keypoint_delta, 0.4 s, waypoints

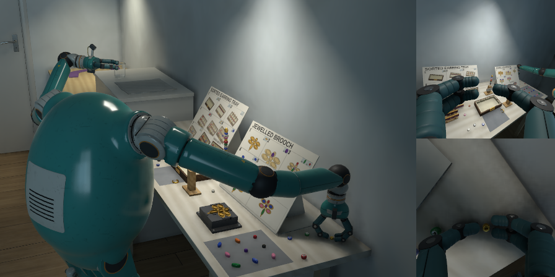R 426 848 1364, 1 100 1, 96 -1 -28, 17, tips 0 -18 128, 12 16 130, -12 16 130. L -389 411 2033, 99 8 -15, -14 -11 -98, 21, tips 0 20 129, 12 -18 130, -12 -18 130. Base. Camera 846, 1 34 94, 100 -2 0

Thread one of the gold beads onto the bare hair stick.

R500502500495501501504501499t500500503i500501501m500501502 L501499500501500504500499495t500500500i500500500m500500500 B500500500
